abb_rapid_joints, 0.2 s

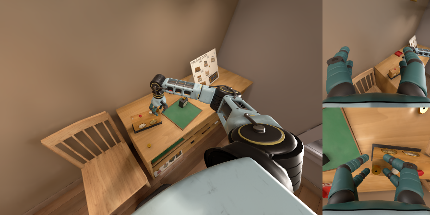R joints 55 51 -63 91 -111 89 128, 502 -277 131, 1 0 -100, 5 100 0, 30, tips 19 -23 131, 19 23 131, -19 23 131, -19 -23 131. L joints 25 55 20 141 -98 66 -75, 436 197 561, 79 -60 -14, -61 -79 -1, 112, tips 19 66 131, 19 -66 131, -19 -66 131, -19 66 131. Torso joints 775. Base. Head -33 48. Camera 119 -43 673, 55 -37 -75, -55 -83 0
T_ROB_R: MoveAbsJ [55.2,50.8,-62.5,91.4,-111.3,89.3,128.2], vmax, fine, tool0;
T_ROB_R: g_MoveTo 29.6;
T_ROB_R: Set_thumb [18.7,-23.0,131.1];
T_ROB_R: Set_index [18.6,22.8,131.1];
T_ROB_R: Set_middle [-18.6,23.4,130.8];
T_ROB_R: Set_ring [-18.6,-23.3,131.2];
T_ROB_L: MoveAbsJ [25.1,55.1,20.4,141.1,-98.5,66.1,-75.1], vmax, fine, tool0;
T_ROB_L: g_MoveTo 111.7;
T_ROB_L: Set_thumb [18.6,66.1,131.0];
T_ROB_L: Set_index [18.6,-66.1,131.0];
T_ROB_L: Set_middle [-18.6,-66.1,131.0];
T_ROB_L: Set_ring [-18.6,66.2,131.0];
Set_torso [775.1];
Set_base [0.0,0.0,0.0];
Set_head [-33.4,48.4];

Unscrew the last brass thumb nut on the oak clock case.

T_ROB_R: MoveAbsJ [54.1,49.0,-60.5,90.5,-112.4,90.8,151.6], vmax, fine, tool0;
T_ROB_R: g_MoveTo 29.7;
T_ROB_R: Set_thumb [18.7,-22.5,130.8];
T_ROB_R: Set_index [18.6,22.9,131.0];
T_ROB_R: Set_middle [-18.6,23.7,130.7];
T_ROB_R: Set_ring [-18.6,-23.2,131.3];
Set_base [-0.1,-0.1,0.0];
